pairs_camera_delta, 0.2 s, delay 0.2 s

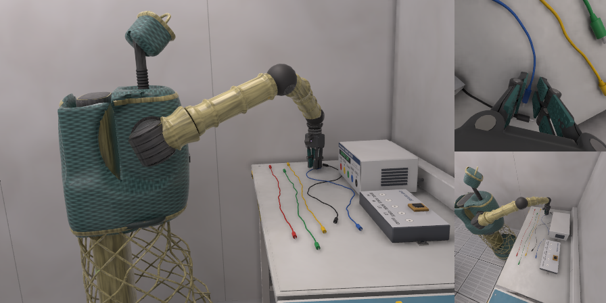R 417 60 2039, 5 97 24, -57 -17 80, 21. Base. Camera 1441, -5 -97 -24

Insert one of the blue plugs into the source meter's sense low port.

position x=+1 y=+9 z=+2 rotation rx=+0.0 ry=+0.0 rz=+0.0 | base forward=+0 left=+0 turn_left=+0.0
